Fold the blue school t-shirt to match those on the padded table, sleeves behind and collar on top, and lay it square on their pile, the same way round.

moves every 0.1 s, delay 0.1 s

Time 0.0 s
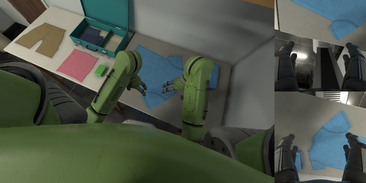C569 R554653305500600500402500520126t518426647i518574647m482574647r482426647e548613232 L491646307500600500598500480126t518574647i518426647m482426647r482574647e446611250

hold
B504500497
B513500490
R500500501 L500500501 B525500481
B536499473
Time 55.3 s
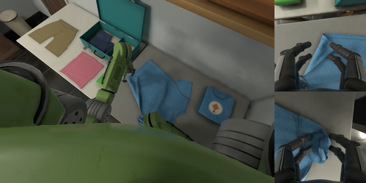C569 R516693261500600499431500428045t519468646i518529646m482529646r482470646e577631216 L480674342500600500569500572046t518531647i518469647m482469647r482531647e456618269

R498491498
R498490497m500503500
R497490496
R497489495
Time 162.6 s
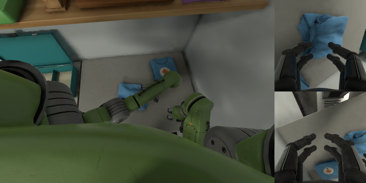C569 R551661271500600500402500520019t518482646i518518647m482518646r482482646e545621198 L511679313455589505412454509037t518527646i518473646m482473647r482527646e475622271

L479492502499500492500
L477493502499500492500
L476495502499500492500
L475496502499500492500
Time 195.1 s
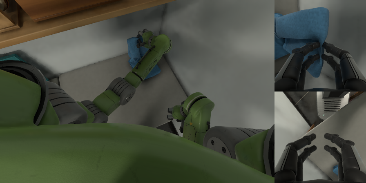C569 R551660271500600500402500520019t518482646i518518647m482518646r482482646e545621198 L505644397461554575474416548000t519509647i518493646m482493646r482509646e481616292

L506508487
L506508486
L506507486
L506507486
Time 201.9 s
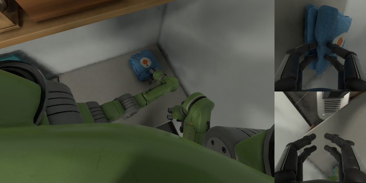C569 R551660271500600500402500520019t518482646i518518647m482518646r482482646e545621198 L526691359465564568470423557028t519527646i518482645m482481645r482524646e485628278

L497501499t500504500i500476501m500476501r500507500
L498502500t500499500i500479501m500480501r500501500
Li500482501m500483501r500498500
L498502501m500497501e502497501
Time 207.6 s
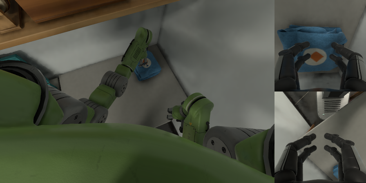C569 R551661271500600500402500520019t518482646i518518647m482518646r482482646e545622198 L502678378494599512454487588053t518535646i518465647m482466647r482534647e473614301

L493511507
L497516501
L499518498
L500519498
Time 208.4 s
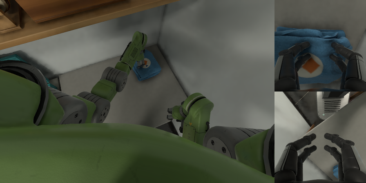C569 R551661271500600500402500520019t518482646i518518647m482518646r482482646e545622198 L499691382496600508454491588053t518535646i518466647m482466646r482534647e472616307

L498511498
L498512498
hold
Li500498502m500498501
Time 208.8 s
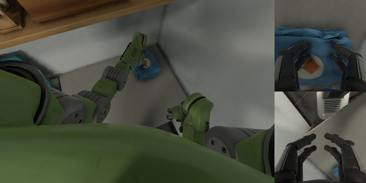C569 R551661272500600500402500520019t518482646i518518647m482518646r482482646e545622199 L499692383497600507454492588052t518535646i518467645m482467646r482534646e473616309

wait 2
Li500497503m500497502
Lt500499500r500501500
Li500497503m500497502
L499508499i500497503
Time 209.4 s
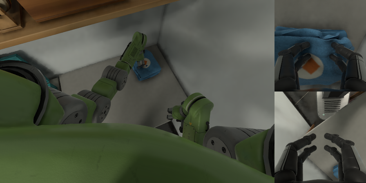C569 R551661272500600500402500520019t518482646i518518647m482518646r482482646e545622199 L499692383497600507454492588052t518534646i518466646m482466646r482534646e473615309

L499504498m500497501
L499499498m500497501
L499492499
L499484499t500501500i500497501m500497500
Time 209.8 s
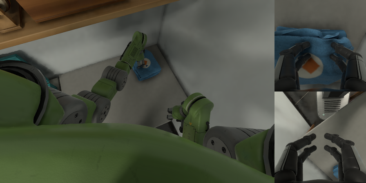C569 R551661271500600500402500520019t518482646i518518647m482518646r482482646e545622198 L499690382497600507454493588052t518534646i518466648m482466647r482535646e472615307

L500479498r500499500
L501478498i500500499m500501499
L504481500i500501498m500502499
L508485502i500502498
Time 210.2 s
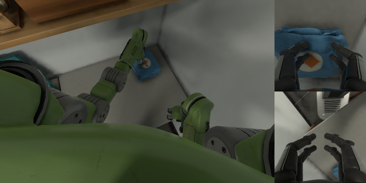C569 R551661271500600500402500520019t518482646i518518647m482518646r482482646e545622198 L499683381496600508454491588055t518535646i518464648m482463647r482534646e472614305

L512489504
L515493505
L516495504
L510497502
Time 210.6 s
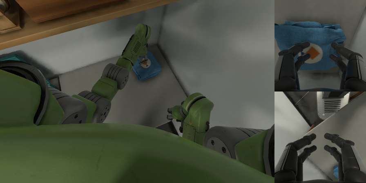C569 R551661271500600500402500520019t518482646i518518647m482518646r482482646e545622198 L504678383496600508454491588053t518535646i518466646m482465647r482534646e475611308

hold
hold
hold
L505499501501500500500
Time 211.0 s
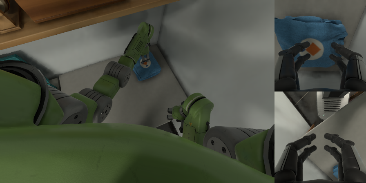C569 R551661271500600500402500520019t518482646i518518647m482518646r482482646e545622198 L507678384496600508454491588053t518535646i518466646m482465647r482534646e476610309

L511499504
L516500507502500501500
L519502508502500501500
L519505507502500501500
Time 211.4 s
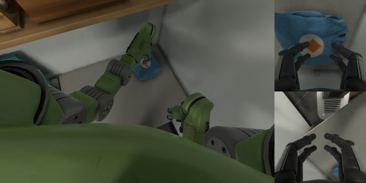C569 R551661271500600500402500520019t518482646i518518647m482518646r482482646e545622198 L511678386495599509454490588053t518535646i518466646m482465647r482534646e479608311

L517507507502500501500
L512511505502500500500
L508514502502500500500
L504516500
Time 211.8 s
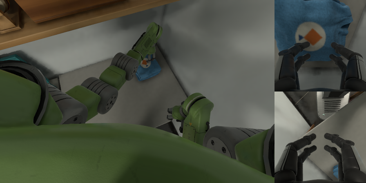C569 R551661271500600500402500520019t518482646i518518647m482518646r482482646e545622198 L518681389494599511454487588053t518535646i518466646m482465647r482534647e485604316

L501516500
L499515500
L499513499
L499510499
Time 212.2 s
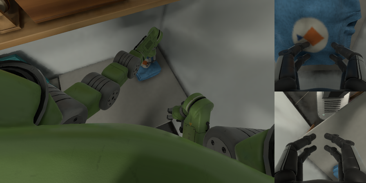C569 R551661271500600500402500520019t518482646i518518647m482518646r482482646e545622198 L519688389493599512454486588053t518535646i518466646m482465646r482534646e487604318

L499508499
L498509498i500498501
L498509499m500500501
L498509499r500501500
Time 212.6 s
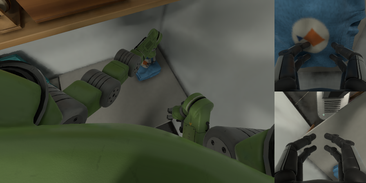C569 R551661271500600500402500520019t518482646i518518647m482518646r482482646e545622199 L520691390494599512454487588051t518535646i518467646m482466646r482534646e487603320

Li500497501
Li500496501
L498509499501500501500i500496502m500499502
Li500495502
L498506498
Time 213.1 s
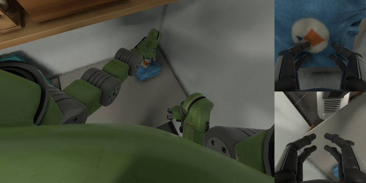C569 R551661271500600500402500520019t518482646i518518647m482518646r482482646e545622199 L520691390494599512454487588051t518535646i518467646m482466646r482535646e488602321

L498503498t500499500i500495502
L498498499i500495502
L498491499i500495502
L498485498t500501500m500499500
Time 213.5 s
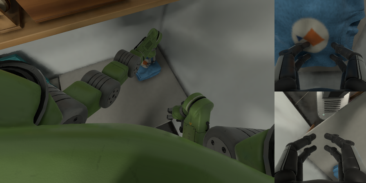C569 R551661271500600500402500520019t518482646i518518647m482518646r482482646e545622198 L520690390494599512454487588052t518534646i518466647m482466647r482535646e487604319

L499480498t500501500
L499478496i500500499m500500499
L498479494i500502498
L496480492i500503498
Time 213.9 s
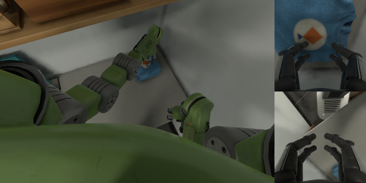C569 R551661271500600500402500520019t518482646i518518647m482518646r482482646e545621198 L519682389494599513454486588056t518535646i518462648m482465647r482535646e485605315

L495481490i500502499
L494483487
L494485486
L494488487
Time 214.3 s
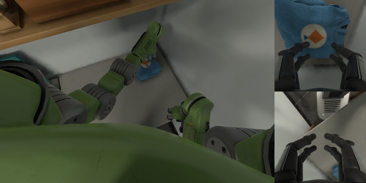C569 R551661271500600500402500520019t518482646i518518647m482518646r482482646e545622198 L518674385494599513454486588053t518535646i518465646m482465647r482535646e483608310

L494491488
L496495492
hold
hold
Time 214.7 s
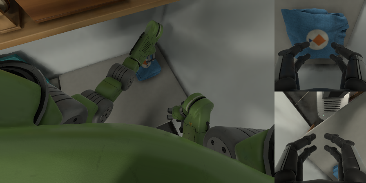C569 R551661271500600500402500520019t518482646i518518647m482518646r482482646e545622198 L516671381494599513454486588053t518535646i518465646m482465647r482535646e480610306

hold
hold
Rt500494500i500505500m500505500r500495500 L497498494t500505500i500495500m500495500r500505500
Rt500489500i500511500m500511500r500489500 L494497489t500511500i500489500m500489500r500511500
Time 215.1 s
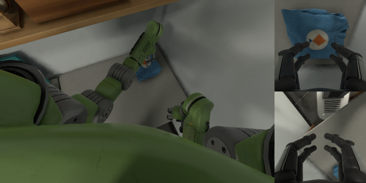C569 R551661271500600500402500520019t518482646i518518647m482518646r482482646e545622198 L516671380493599512454486588053t518535646i518465646m482465647r482535646e481609306

Rt500484500i500516500m500516500r500484500 L492497486t500516500i500484500m500484500r500516500
Rt500483500i500518500m500518500r500482500 L491496485t500517500i500482500m500482500r500518500
Rt500482500i500519500m500519500r500482500 L491496483t500518500i500482500m500482500r500518500
Rt500482500i500519500m500519500r500481500 L490496481t500518500i500482500m500482500r500518500
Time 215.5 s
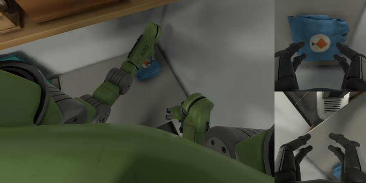C569 R551661271500600500402500520050t518466647i518532647m482532647r482467646e545622198 L513669375494599513454486588084t518550647i518450647m482450647r482550647e478612301

Rt500482500i500519500m500519500r500481500 L489496479t500518500i500482500m500482500r500518500
Rt500483500i500519500m500519500r500481500 L488495478t500510501i500487500r500513500
Rt500485500i500518500m500519500r500481500 L487496476t500505500m500493499
Rt500483500i500518500m500518500r500482500 L487496475t500503500r500502500
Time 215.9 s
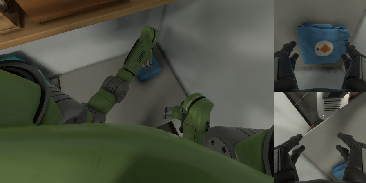C569 R551661271500600500402500520096t518444647i518555647m482555647r482445647e545622198 L508668367494599513454486588126t519572647i518428647m482428647r482572647e473615293

Rt500490500i500513499m500513499r500487499 L486497474t500501499m500499500
Rt500494500 L486497473
Rt500495500r500498500 L486498471
Rt500498500 L485498471
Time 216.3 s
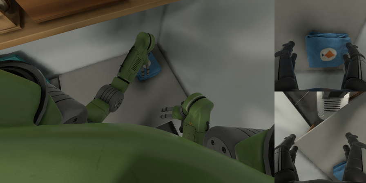C569 R551661271500600500402500520126t518428647i518573647m482574647r482427646e545622198 L503666356494599513454486588126t519574647i518426647m482425647r482574647e467618283

L485498471
L485499470
L485500470
L485500471
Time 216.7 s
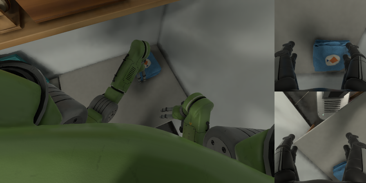C569 R551661271500600500402500520126t518426647i518574646m482574646r482426647e545622198 L497665344494599513454486588126t519574646i518426647m482426647r482574647e461620272

L485500471
L485501472
L486501473
L487501474
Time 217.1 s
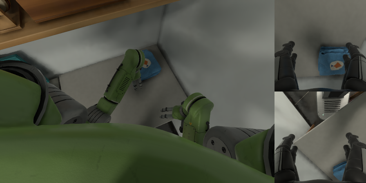C569 R551661271500600500402500520126t518427647i518574646m482574646r482426647e545622198 L490665332494599513454486588126t519574646i518426647m482426647r482574647e454621260

L488501476
L489501478
L490501481
L492502484
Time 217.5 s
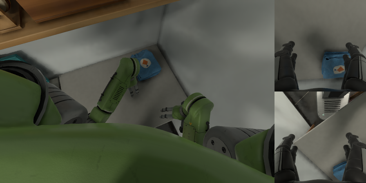C569 R551661271500600500402500520126t518427647i518574646m482574646r482426647e545622198 L485665321494599513454486588126t519574646i518426647m482426647r482574647e448621251

L495501490
hold
hold
hold
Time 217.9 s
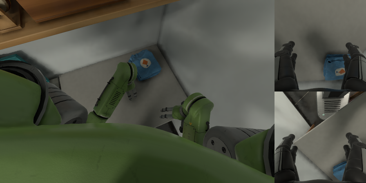C569 R551661271500600500402500520126t518427647i518574646m482574646r482426647e546622199 L483666317494599513454486588126t519574646i518426647m482426647r482574647e445620247

hold
hold
L501501500
hold
hold
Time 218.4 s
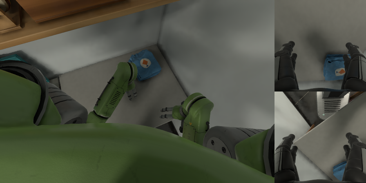C569 R551661271500600500402500520126t518427647i518574646m482574646r482426647e545622198 L483666317494599513454486588126t519574646i518426647m482426647r482574647e445620247

hold
hold
hold
hold
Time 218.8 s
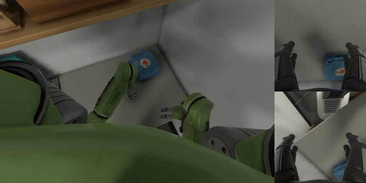C569 R551661271500600500402500520126t518427647i518574646m482574646r482426647e545622198 L483666317494599513454486588126t519574646i518426647m482426647r482574647e445621247

hold
hold
hold
hold
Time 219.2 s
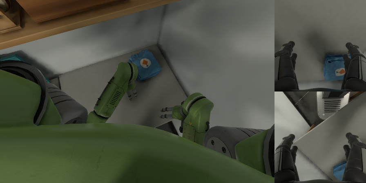C569 R551661271500600500402500520126t518427647i518574646m482574646r482426647e545622198 L483666317494599513454486588126t519574646i518426647m482426647r482574647e445621247

done
